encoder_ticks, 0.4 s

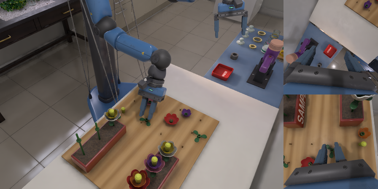R joints 8 9 86 -30 -85 -107, 506 -393 54, 8 -52 -85, -99 -15 0, 26. L joints -17 33 91 0 -106 131, 632 42 253, 29 -10 -95, -89 -40 -23, 94. Torso joints 742. Base. Camera 807 -846 711, -41 58 -71, 81 58 0
2145,2149,3029,1703,1079,826,26,1852,2419,3088,2054,838,3533,94,742,0,0,2048

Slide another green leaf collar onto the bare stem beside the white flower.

2145,2151,2990,1701,1111,844,26,1852,2419,3088,2054,838,3533,94,742,0,0,2048
